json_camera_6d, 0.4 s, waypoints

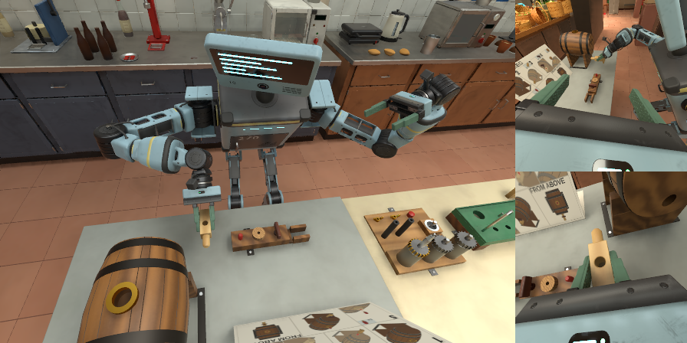R -160 169 733, 10 99 -5, -98 10 -15, 32. L 375 -160 723, -90 44 -4, -29 -51 81, 110. Base. Camera 793, 5 -69 -72
{"right": {"position": [-0.160, 0.169, 0.733], "rotation": [0.149, -0.063, -0.987, -0.983, 0.096, -0.155], "gripper": 0.032}, "left": {"position": [0.375, -0.160, 0.723], "rotation": [-0.332, -0.744, -0.580, -0.286, -0.506, 0.814], "gripper": 0.110}, "base": [0.000, 0.000, 0.000]}

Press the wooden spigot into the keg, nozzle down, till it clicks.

{"right": {"position": [-0.306, 0.184, 0.708], "rotation": [0.145, -0.070, -0.987, -0.985, 0.087, -0.151], "gripper": 0.000}, "left": {"position": [0.375, -0.160, 0.724], "rotation": [-0.333, -0.744, -0.580, -0.286, -0.506, 0.814], "gripper": 0.110}, "base": [0.000, 0.000, 0.000]}
